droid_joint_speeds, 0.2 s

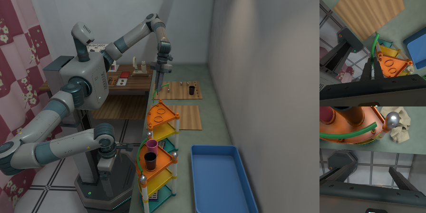R joints 83 96 -73 117 95 -99 21, 384 -580 255, 0 0 -100, 0 -100 0, 128. L joints 124 29 -111 112 130 -62 136, 484 28 348, -14 -30 -94, 92 -40 0, 9. Torso joints 753. Base. Camera 668 -1091 1031, -12 80 -59, 99 14 -2

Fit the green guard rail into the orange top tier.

[0.00, 0.00, 0.00, 0.01, 0.00, 0.01, 0.00, 0.00, 0.22, -0.51, -0.02, -0.07, 0.03, 0.38, 0.90, 0.95, 0.004, 0.000, 0.000, 0.00]
